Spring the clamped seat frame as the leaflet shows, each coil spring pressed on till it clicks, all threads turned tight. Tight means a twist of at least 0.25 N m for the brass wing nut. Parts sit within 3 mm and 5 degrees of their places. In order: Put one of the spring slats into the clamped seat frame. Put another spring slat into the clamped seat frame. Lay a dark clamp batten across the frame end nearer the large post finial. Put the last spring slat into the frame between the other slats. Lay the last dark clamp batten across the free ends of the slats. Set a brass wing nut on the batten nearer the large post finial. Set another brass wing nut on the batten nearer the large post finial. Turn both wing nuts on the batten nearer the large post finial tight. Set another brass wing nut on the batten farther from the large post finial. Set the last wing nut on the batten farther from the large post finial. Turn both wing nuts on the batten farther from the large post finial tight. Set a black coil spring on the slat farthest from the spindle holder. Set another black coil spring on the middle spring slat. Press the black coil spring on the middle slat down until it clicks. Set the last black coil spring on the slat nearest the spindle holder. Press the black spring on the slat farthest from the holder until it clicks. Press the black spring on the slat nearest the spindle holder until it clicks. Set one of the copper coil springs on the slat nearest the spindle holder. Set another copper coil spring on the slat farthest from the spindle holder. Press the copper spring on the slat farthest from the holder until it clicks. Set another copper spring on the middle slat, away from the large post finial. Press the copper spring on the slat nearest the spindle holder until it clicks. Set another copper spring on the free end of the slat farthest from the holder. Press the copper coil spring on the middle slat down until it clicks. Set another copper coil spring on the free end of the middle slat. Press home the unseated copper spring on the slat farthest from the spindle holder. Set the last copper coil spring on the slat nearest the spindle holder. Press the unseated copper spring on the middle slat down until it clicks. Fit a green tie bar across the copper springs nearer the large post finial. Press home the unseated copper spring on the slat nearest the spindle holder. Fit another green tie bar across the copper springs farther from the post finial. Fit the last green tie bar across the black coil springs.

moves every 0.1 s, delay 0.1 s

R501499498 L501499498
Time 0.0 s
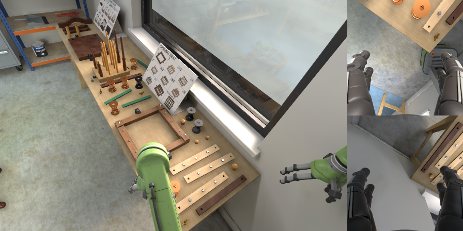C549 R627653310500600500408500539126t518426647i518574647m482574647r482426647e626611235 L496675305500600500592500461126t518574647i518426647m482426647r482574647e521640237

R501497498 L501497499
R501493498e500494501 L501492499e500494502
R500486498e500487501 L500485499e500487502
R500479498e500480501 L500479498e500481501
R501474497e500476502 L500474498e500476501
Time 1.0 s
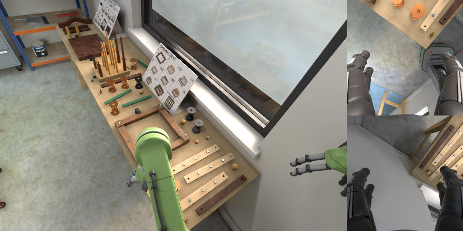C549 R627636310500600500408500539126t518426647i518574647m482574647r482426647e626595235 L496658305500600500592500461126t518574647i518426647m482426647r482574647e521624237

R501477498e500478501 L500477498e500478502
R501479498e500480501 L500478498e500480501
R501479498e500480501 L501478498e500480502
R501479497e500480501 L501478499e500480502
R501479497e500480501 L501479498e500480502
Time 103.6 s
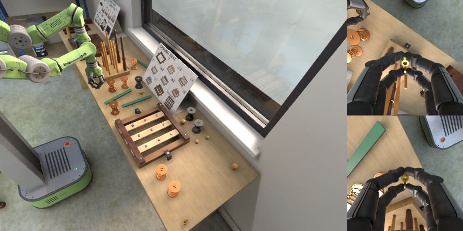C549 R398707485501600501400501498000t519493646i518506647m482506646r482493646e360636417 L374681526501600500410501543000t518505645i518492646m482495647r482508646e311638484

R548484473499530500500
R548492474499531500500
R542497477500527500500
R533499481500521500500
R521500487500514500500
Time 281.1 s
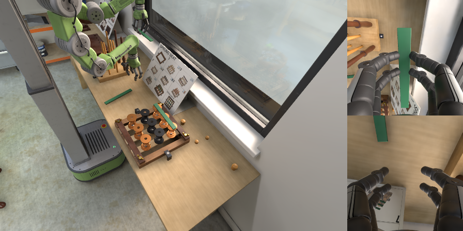C549 R448713522499600501427499569059t519463647i518538646m482538646r482463647e411650454 L455659583501600500582499558015t519514646i518483646m482484646r482515645e391621546

Re501502501 L499474499500502501500e502473501
Re501502501 L499483499e501482501
L499491499
hold
L499499499
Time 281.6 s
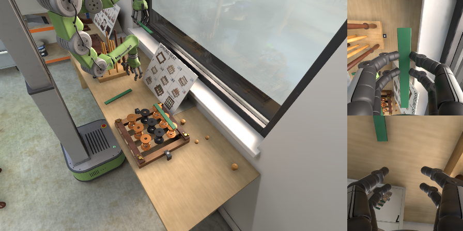C549 R448713522499600501427499569059t519463647i518538646m482538646r482463647e411651454 L455647583500600500583500556015t519514646i518483646m482484646r482515645e392609546

hold
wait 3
R500500498 L499499498
hold
hold
hold
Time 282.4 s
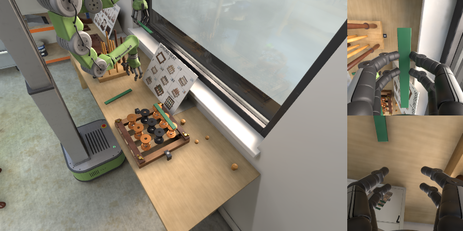C549 R448713522499600501427499569059t519463647i518538646m482538646r482463647e411651454 L455647583500600500583500556015t519514646i518483646m482484646r482515645e391609546

B498498500
B493492500
B485483500
B476474500
B469466500
B463459500
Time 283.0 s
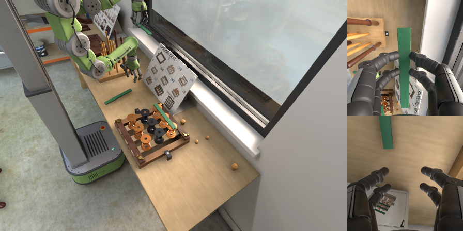C549 R447714512499600500427499569059t519463647i518538646m482538646r482463647e408651440 L453648574500600499583500556015t519514646i518483646m482484646r482515645e389609533

B458453500
B455450500
B454450500
B454450500
B456452500
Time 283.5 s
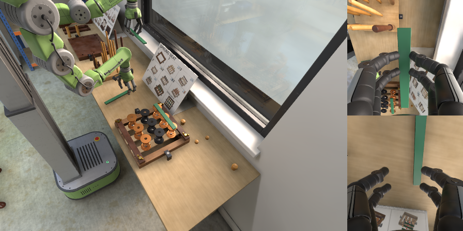C549 R442713482499600501427499569059t519463647i518538646m482538646r482463647e404651414 L448647543500600500583500556015t519514646i518483646m482484646r482515645e385609507

B460455500
B464460500
B470467500
B477475500
L499501503499500499500 B485484500
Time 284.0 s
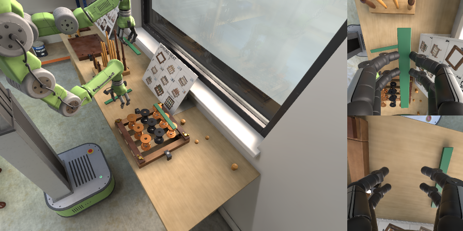C549 R437713450499600502427498569059t519463647i518538646m482538646r482463647e399651382 L443647511500600501583500556015t519514646i518483646m482484646r482515645e380609474

hold
hold
hold
L499500502
hold
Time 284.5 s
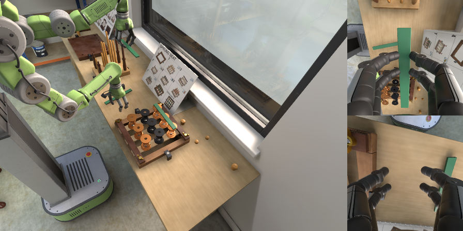C549 R436714448499600501427499569059t519463647i518538646m482538646r482463647e398651380 L443648510501600499583500556015t519514646i518483646m482484646r482515645e379609472

hold
hold
hold
hold
hold
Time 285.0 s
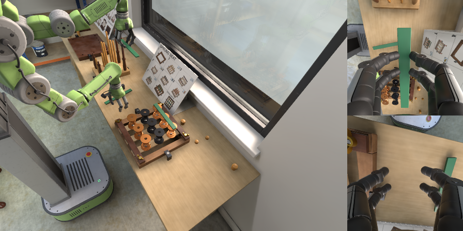C549 R436713447499600501427499569059t519463647i518538646m482538646r482463647e398651380 L442647508501600500583500556015t519514646i518483646m482484646r482515645e379609472

hold
R497499503
R493499508499500499500
R488499518
R482499527
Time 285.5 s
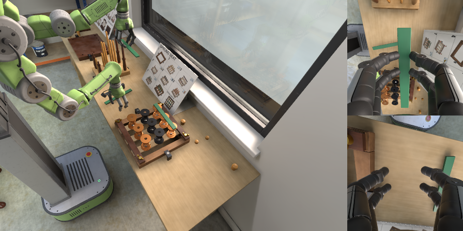C549 R435713449500600500427499569059t519463647i518538646m482538646r482463647e398651381 L443647509501600500583500556015t519514646i518483646m482484646r482515645e379609472

R477499537
R474500543
R476500540
R479500533
R485502522
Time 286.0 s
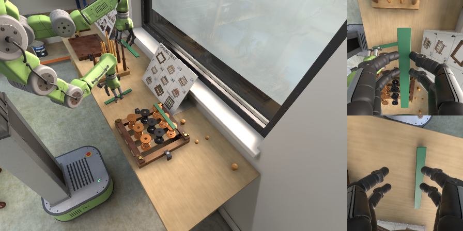C549 R425714468500600499427501569059t519463647i518538646m482538646r482463647e400647395 L443647509501600500583500556015t519514646i518483646m482484646r482515645e379609472

R490505513
R496505504
R499501501
hold
hold
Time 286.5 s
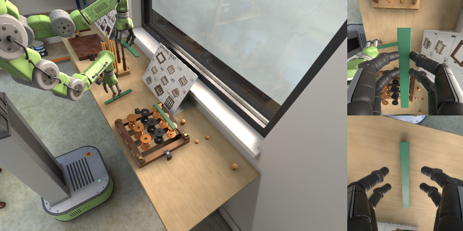C549 R421716475500600500427500569059t519463647i518538646m482538646r482463647e400644401 L443647509501600500583500556015t519514646i518483646m482484646r482515645e379609472

hold
hold
R500499498
hold
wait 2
R499509498t499506499i500495500m500495500r500505499
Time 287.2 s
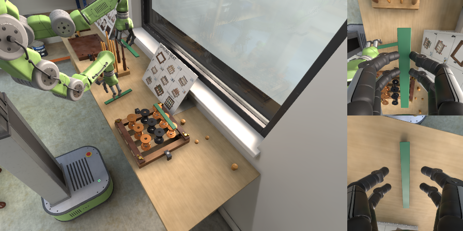C549 R421715475500600500427500569059t519463647i518538646m482538646r482463647e400644401 L443647509501600500583500556015t519514646i518483646m482484646r482515645e379609472

R498518498
R498521497i500495500m500495500r500505500
R499518499t500505500i500495500m500495500r500505500
R500515498i500495500m500495500
R500510499t500504500i500495500m500495500r500505500 L499499498500500501500
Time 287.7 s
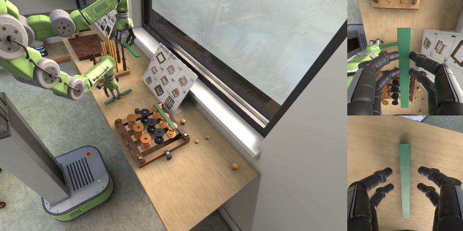C549 R420725475500600500427500569043t518471646i518531647m482531647r482470646e400644402 L443647509501600500583500556015t519514646i518483646m482484646r482515645e379609472

R500505499t500504500i500495500m500495500r500505500
R500503499t500504500i500495500m500495500
Rt500504500i500495500m500495500r500505500
Rt500504500i500495500m500495500r500504500
Rt500504500i500495500m500495500r500504500
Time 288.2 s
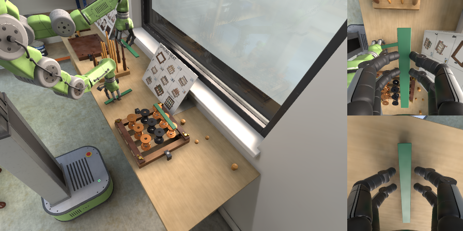C549 R421727475500600500427500569032t518476646i518524646m482524647r482475646e400644403 L442647509500600500583501556015t519514646i518483646m482484646r482515645e379609472

Rt500504500i500495500m500495500r500504500
Rt500504500i500495500m500495500r500504500
Rt500504500i500495500m500495500r500504500
Rt500504500i500495500m500495500r500504500
R499499498t500499500i500498500m500498500r500504500
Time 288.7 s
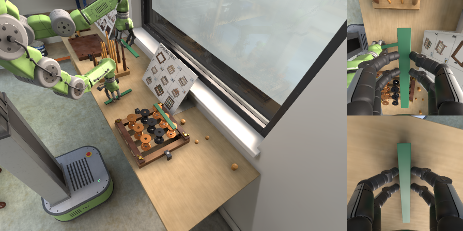C549 R421727475500600500427500569019t518482647i518518647m482518647r482481646e400644403 L442647509500600500583501556015t519514646i518483646m482484646r482515645e379609472

Rt501500500r500501500
Rt500511496i500484494m500484494r500514495
Rt500522490i500471485m500470485r500528486
Rt500528485i500462476m500461476r500538477
Ri500463477m500463477r500537478
Ri500463478
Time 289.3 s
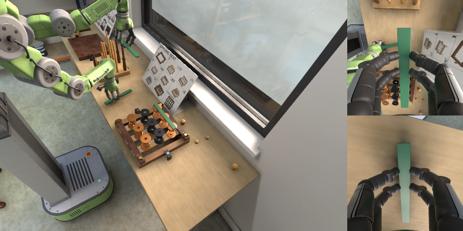C549 R420727475500600500427500569015t518484646i518515646m482515646r482483646e400644403 L442647509500600500583501556015t519514646i518483646m482484646r482515645e379609472

Rt500526487r500536479
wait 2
R500498499
R501494498
R502488496
R507477491500497500500
R514466484500495500500
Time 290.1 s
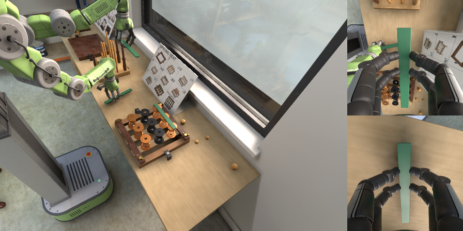C549 R421724474500600500427500568015t519484646i518515646m482515646r482484646e400645400 L442647509500600500583501556015t519514646i518483646m482484646r482515645e379609472

R523457475500492500500
R531451467500489500500
R538449460499486500500
R542451456499485500500 L500499498
R543460454499484500500e506498492 L501499495e500497498
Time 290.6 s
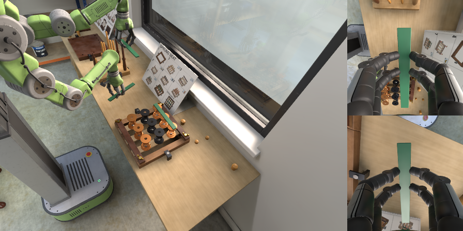C549 R433703461500600501417499556015t519484646i518515646m482515646r482484646e401647390 L442647509500600499583501556015t519514646i518483646m482484646r482515645e379609472

R544469454499484499500e509498487 L502499489e499496495
R544481453499484499500e506499493 L504499479e498495490
R544490453499484499500e506501494 L507499469e498495486
R544497452498484500500e506503494 L510499458e499496481
R545499452499484500500 L513498450e501499479
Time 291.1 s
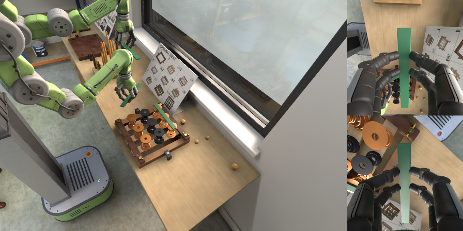C549 R457689434500600501404500528015t519484646i518515646m482515646r482484646e406648380 L445647499500600500583500556015t519514646i518483646m482484646r482515645e378606466

R545499453499484499500e508498495 L514499444e503501478
R544499453499484499500e508499496 L515500442e503499478
R544500453499484499500 L514503441e505501478
R545499453499484500500e513497497 L514507441e507505479
R544499453499484499500 L514517441e508513479
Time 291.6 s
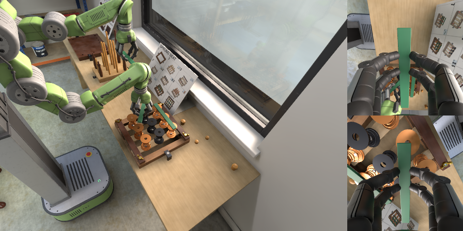C549 R477689412500600501400500503015t519484646i518515646m482515646r482484646e411647376 L451648473500600500583500556015t519514646i518483646m482484646r482515645e379606457

R544499453499484499500 L515527441
R544499454499484500500 L515537442
R544498454499484499500 L514544441
R544498454500484499500 L514549441
R543498454500484499500 L514549442
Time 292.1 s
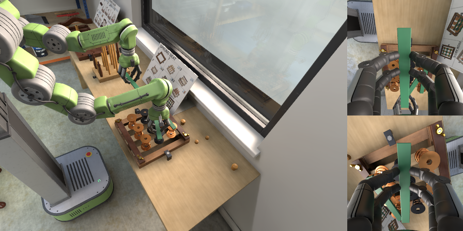C549 R501689386499600500404499472015t519484646i518515646m482515646r482484646e429641371 L459666439499600500583501556015t519514646i518483646m482484646r482515645e384619443

R542498455500484499500 L513548444
R539498457499485499500 L512547448
R534499463499488499500 L510542455
R527500471499490498500 L508536465
R518503481500493498500 L505525477
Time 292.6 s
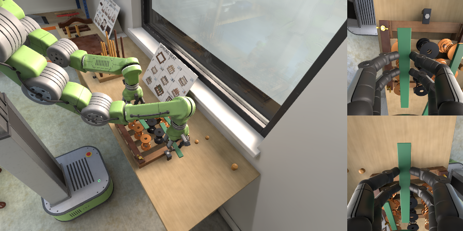C549 R519689365499600500413499451015t519484646i518515646m482515646r482483646e443633365 L464688414498600501583501556015t519514646i518483646m482484646r482515645e390623433

R510505488500496499500 L503515486
R503504495500498499500 L501506495
L499501499
Re502490499
L498499501500500499500
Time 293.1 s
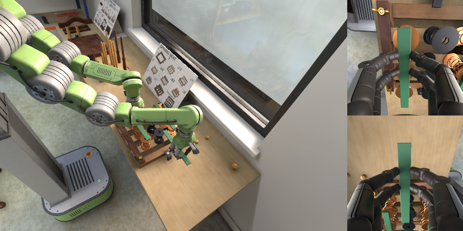C549 R525692359500600500417500445015t519484646i518515646m482515646r482483646e447630362 L466696407499600500583501556015t519514646i518483646m482484646r482515645e393623430

hold
hold
R499498500 L499498500
hold
L498498501
L498498502
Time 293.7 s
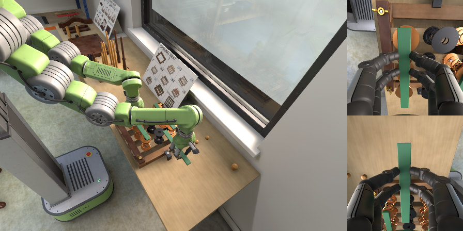C549 R525692359500600500417500445015t519484646i518515646m482515646r482483646e447630362 L466696407500600500583500556015t519514646i518483646m482484646r482515645e392623430

hold
hold
hold
L499500500500501500500
L499501501500503500500
L498502501500503500500
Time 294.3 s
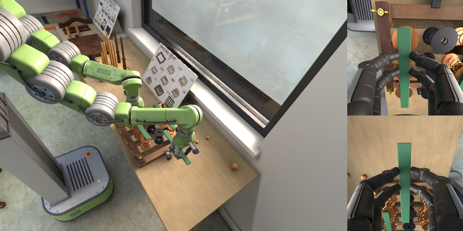C549 R525692359500600500417500445015t519484646i518515646m482515646r482483646e447630362 L466696407500600500584500554015t519514646i518483646m482484646r482515645e393623430

L498504501
L498505501
L498505500
L498505500
Rt499526487i501463478m501464478r501536479 L499505500
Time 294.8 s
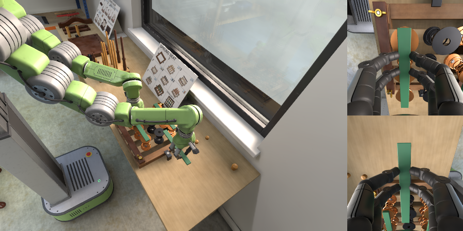C549 R525692359500600500417500445015t519484646i518515646m482515646r482483646e447630362 L466699407500600500585500553015t519514646i518483646m482484646r482515645e393624430

L498505501
L498503501
Ri501463478m501464478r501536479 L498504501t499474486i501538478m501537479r501465479
Ri501463478m501463478r501536479
Ri501463478m501463478r501536479 L499499500
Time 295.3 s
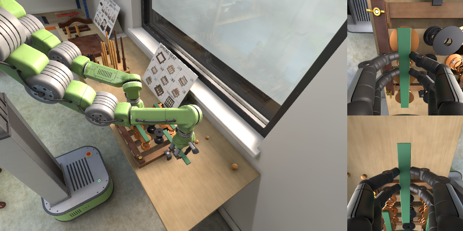C549 R525691359500600500417500445015t518484646i518515646m482515646r482484645e447629362 L466699407500600500585500553015t519514646i518482646m482483646r482515645e394623430

hold
hold
L498499500
hold
hold
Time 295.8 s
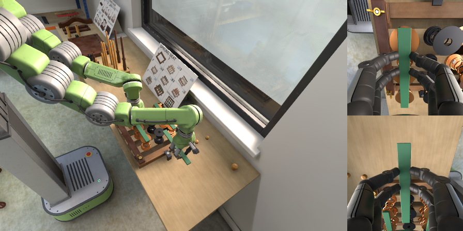C549 R525691359500600500417500445015t518484646i518515646m482515646r482484645e447630362 L466699407500600500585500553015t518514646i518483646m482483646r482515645e393624430

L498500500500500499500t500477488i501534482m501533482r501469483
R498499501 L498501500t500490496i500515495m500515495r500486495
R496498504 L498500500t500501500i500500501m500500501r500500501
R492498508 L497499501t500501500i500499500m500499500r500501500
R486499515 L496496502t500501500i500498500m500498500r500501500
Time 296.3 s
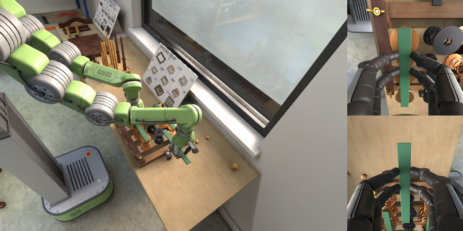C549 R524691361500600500417500445015t518484646i518515646m482515646r482484645e446631363 L466699407500600500585500553019t519516647i518481646m482482647r482517647e393624430

R480499523 L494491503t500501499i500498499m500498499r500501499
R473499533 L488484507t500504499i500496499m500496499r500503499
R467498541 L480479512t500511500i500490500m500490500r500510500
R463498545 L470483518t500516501i500485501m500485501r500516501
R462498546500500501500 L464489522t500517501i500484501m500484501r500517501
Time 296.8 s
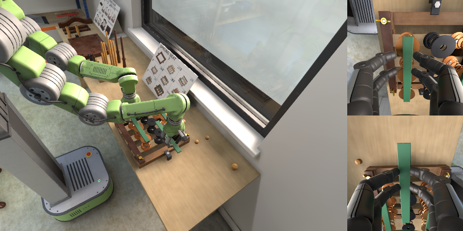C549 R513691376501600500417501445015t518484646i518515646m482515646r482484645e437637368 L461693411501600500585499553034t519524646i518474646m482475646r482523646e387627432

R463499546 L460496525t500511500i500490500m500489500
R465501543 L460499525
R470503536 L464502522i500499500m500498500
R477505528 L471503517
R484508519 L480505512r500501500
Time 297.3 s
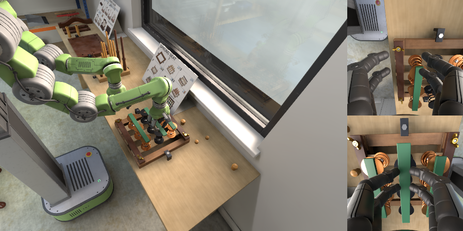C549 R496692399500600500417500445015t518484646i518515646m482515646r482484645e423643375 L442692424501600500585499553060t519538647i518462646m482462647r482537647e366635441

R489509512 L488507507
R495506505 L494505503
R498501502 L497502501
hold
hold
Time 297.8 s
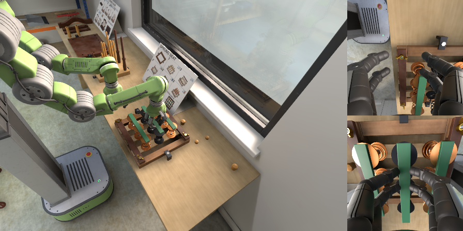C549 R493695402500600500417500445015t518484646i518515646m482515646r482484645e422644376 L439694426501600500585500553060t519538647i518462647m482462647r482538647e363637442

hold
hold
R498499502 L498501500
hold
hold
L499499501
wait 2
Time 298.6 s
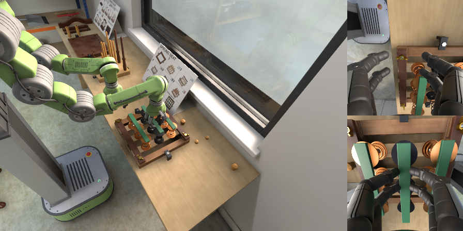C549 R493695403500600500417500445015t518484646i518515646m482515646r482484645e422644376 L439694426500600500585500553060t519538647i518462647m482462647r482538647e363637442

R499501499
R499503499
R499505499501499500500
R499505499
R499505499
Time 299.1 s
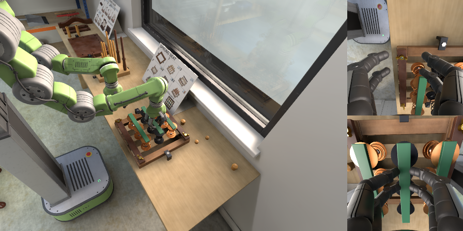C549 R493697402500600501417500444015t518484646i518515646m482515646r482484645e421644376 L439694426500600500585500553060t519538647i518462647m482462647r482538647e363637442

R499504500
R498505501
R498505501
R498504500
R498503500
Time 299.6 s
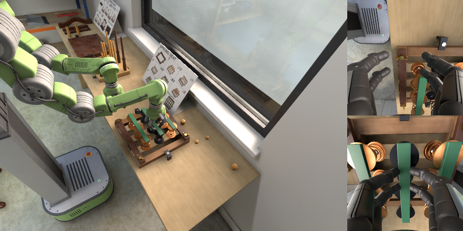C549 R493699402500600501417500444015t518484646i518515646m482515646r482484645e421645376 L439694426500600500585500553060t519538647i518462647m482462647r482538647e363637442

R499504500
hold
hold
R499500500
hold
hold
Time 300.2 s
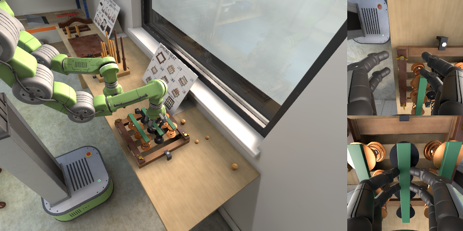C549 R493699402500600501417500444015t518484646i518515646m482515646r482484645e421645376 L439694426500600500585500553060t519538647i518462647m482462647r482538647e363637442

hold
hold
hold
Rt500515494i500478490m500478490r500522490
R498501500t500501500i500498500m500498500r500502500
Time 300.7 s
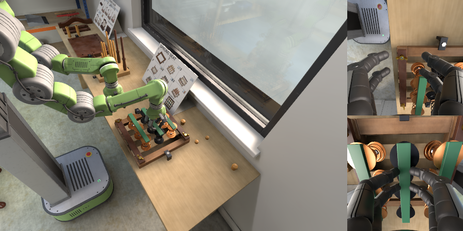C549 R493699402500600501417500444015t518484646i518515646m482515646r482483646e421645376 L439694426500600500585500553060t519538647i518462647m482462647r482538647e363637442

R498501500499500499500t500499500i500501500m500501500r500499500
R498499499t500499500i500501500m500501500r500499500
R499496496500500500500t500499499i500502500m500502500r500499499
R501491491t500498500i500502500m500502500r500499500
R504481483t500492500i500510500m500510500r500492500
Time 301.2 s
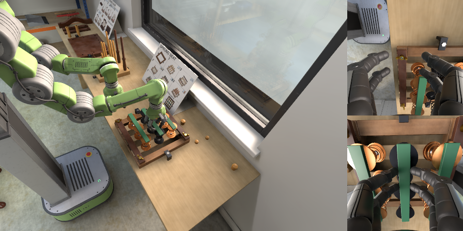C549 R494699401500600500417500444021t518481646i518518646m482517646r482481646e421645376 L439694426500600500585500553060t519538647i518462647m482462647r482538647e363637442

R506472474t500486500i500515500m500515500r500486500
R509462464t500483500i500518500m500518500r500483500
R511458456t500489500m500513500r500488500
R513458452
R513464453
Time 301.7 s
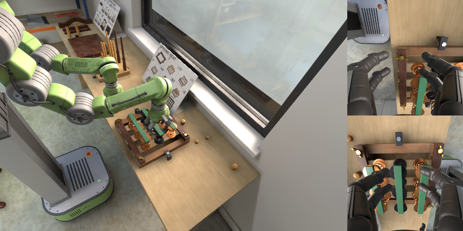C549 R498682384501600501417501444057t518463646i518536646m482536646r482464646e423642371 L439694426500600500585500553060t519538647i518462647m482462647r482538647e363637442

R511473459
R508482468
R505490478
R503495487
R500498494
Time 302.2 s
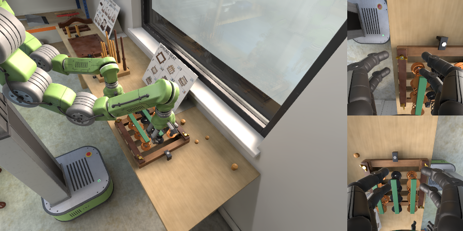C549 R502672367500600501417500444059t518463646i518538646m482537646r482463646e429635365 L439694426500600500585500553060t519538647i518462647m482462647r482538647e363637442

hold
hold
hold
hold
hold
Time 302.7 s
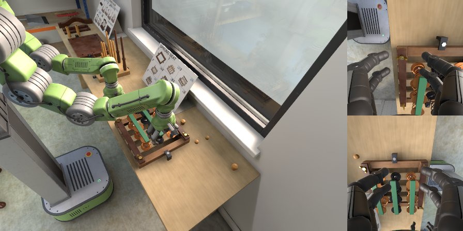C549 R502672366500600500417500444059t518463646i518538646m482537646r482463646e429635365 L439694426500600500585500553060t519538647i518462647m482462647r482538647e363637442

hold
hold
hold
hold
hold
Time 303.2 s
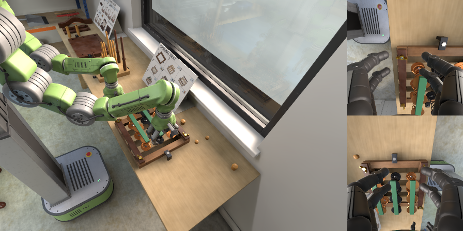C549 R502672366500600500417500444059t518463646i518538646m482537646r482463646e429635365 L439694426500600500585500553060t519538647i518462647m482462647r482538647e363637442

done
